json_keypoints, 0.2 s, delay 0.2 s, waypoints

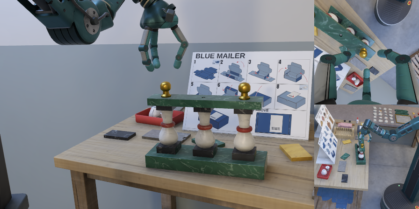R 499 -296 290, -5 0 -100, 24 97 -1, 63, tips 0 -41 152, 34 20 152, -34 20 153. Base. Camera -441 -268 428, 97 -1 -25, -3 -100 -6
{"arm": {"points": [505.3, -296.6, 409.9, 489.4, -336.7, 290.4, 509.6, -256.2, 289.6], "thumb": [0.0, -40.6, 152.4], "index": [34.2, 19.7, 152.4], "middle": [-34.1, 19.7, 152.9]}, "base": [0.0, 0.0, 0.000]}

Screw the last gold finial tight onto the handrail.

{"arm": {"points": [436.0, -263.0, 404.1, 440.5, -313.1, 284.0, 430.3, -212.9, 284.1], "thumb": [0.0, -48.6, 152.4], "index": [42.1, 24.4, 152.3], "middle": [-42.2, 24.4, 152.8]}, "base": [0.2, 0.0, 0.001]}
